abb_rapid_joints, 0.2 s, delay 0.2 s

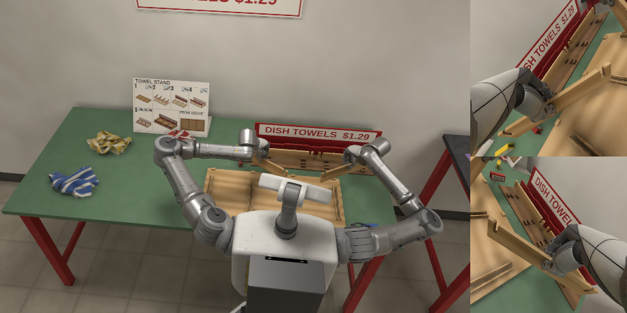R joints 38 61 -23 114 67 -76 15, 650 -323 133, 0 0 -100, 86 51 0, 2, tips 17 41 134, 27 59 135, 7 59 135, -12 59 131. L joints 81 57 -82 119 56 -56 61, 648 84 132, 0 0 -100, -86 50 0, 2, tips 17 -40 134, 27 -58 135, 6 -58 135, -12 -58 131. Torso joints 641. Base. Camera -608 98 1363, 71 6 -70, 10 -99 1
T_ROB_R: MoveAbsJ [37.8,61.5,-22.6,113.7,67.3,-75.8,14.9], vmax, fine, tool0;
T_ROB_R: g_MoveTo 2.1;
T_ROB_R: Set_thumb [17.0,41.1,134.3];
T_ROB_R: Set_index [27.1,59.3,135.5];
T_ROB_R: Set_middle [7.1,59.4,135.1];
T_ROB_R: Set_ring [-11.8,58.7,131.2];
T_ROB_L: MoveAbsJ [81.0,57.0,-81.7,118.5,55.8,-56.2,60.8], vmax, fine, tool0;
T_ROB_L: g_MoveTo 2.3;
T_ROB_L: Set_thumb [16.8,-39.6,133.7];
T_ROB_L: Set_index [27.1,-57.8,135.5];
T_ROB_L: Set_middle [6.3,-58.4,134.9];
T_ROB_L: Set_ring [-11.7,-58.1,131.3];
Set_torso [640.6];
Set_base [0.0,0.0,0.0];

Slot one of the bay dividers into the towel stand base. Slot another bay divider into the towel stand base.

T_ROB_R: MoveAbsJ [35.0,63.9,-19.8,116.8,78.4,-74.5,1.0], vmax, fine, tool0;
T_ROB_R: g_MoveTo 0.0;
T_ROB_R: Set_thumb [20.0,73.1,119.3];
T_ROB_R: Set_index [22.1,42.0,127.6];
T_ROB_R: Set_middle [5.5,51.5,131.4];
T_ROB_R: Set_ring [-11.3,53.7,129.2];
T_ROB_L: MoveAbsJ [80.1,68.7,-83.3,123.8,67.6,-43.8,37.5], vmax, fine, tool0;
T_ROB_L: g_MoveTo 0.0;
T_ROB_L: Set_thumb [20.5,-70.4,119.2];
T_ROB_L: Set_index [21.3,-38.5,126.5];
T_ROB_L: Set_middle [5.7,-51.2,131.2];
T_ROB_L: Set_ring [-11.2,-52.2,129.3];
Set_torso [642.2];
Set_base [0.0,0.1,0.0];
